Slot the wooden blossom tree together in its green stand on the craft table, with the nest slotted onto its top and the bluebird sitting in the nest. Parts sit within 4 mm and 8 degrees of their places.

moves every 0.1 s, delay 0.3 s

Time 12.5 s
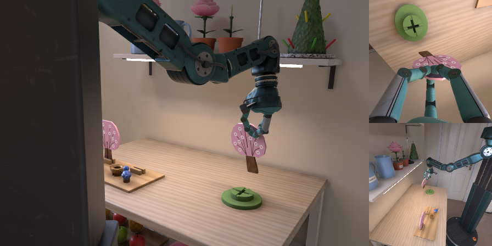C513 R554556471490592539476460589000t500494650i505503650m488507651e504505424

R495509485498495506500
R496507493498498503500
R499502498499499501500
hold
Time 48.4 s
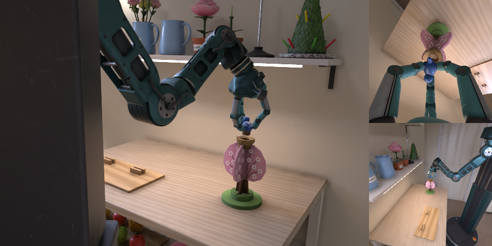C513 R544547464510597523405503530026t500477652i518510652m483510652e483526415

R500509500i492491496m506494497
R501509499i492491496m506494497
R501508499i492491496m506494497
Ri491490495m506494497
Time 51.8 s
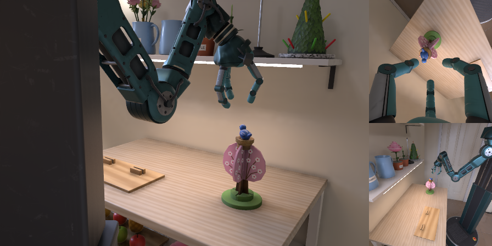C513 R534527453515597518405509530058t500463652i533519652m468519652e482526418

hold
hold
hold
hold
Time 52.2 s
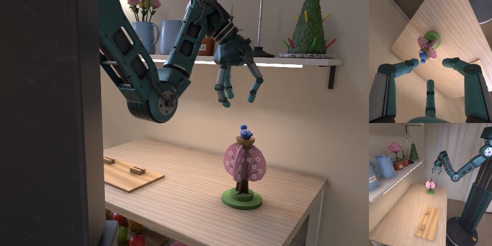C513 R534527453515597518405509530058t500463652i532519652m468519652e483525418

hold
hold
hold
hold
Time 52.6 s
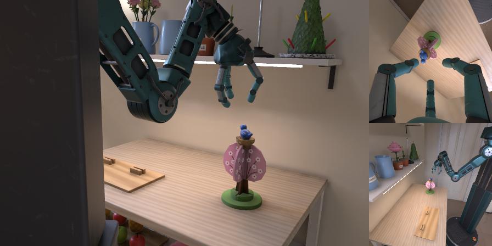C513 R534527453515597518405509530058t500463652i532519652m468519652e483525418

hold
hold
hold
hold
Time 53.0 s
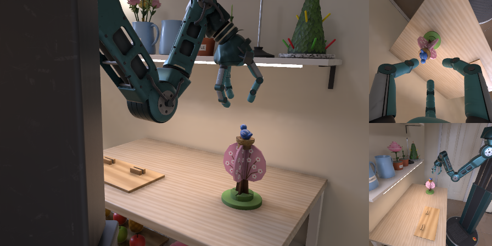C513 R534527453515597518405509530058t500463652i532519652m468519652e483525418

hold
hold
hold
hold
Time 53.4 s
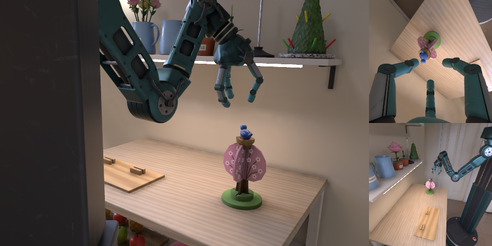C513 R534527453515597518405509530058t500463652i532519652m468519652e483525418

done
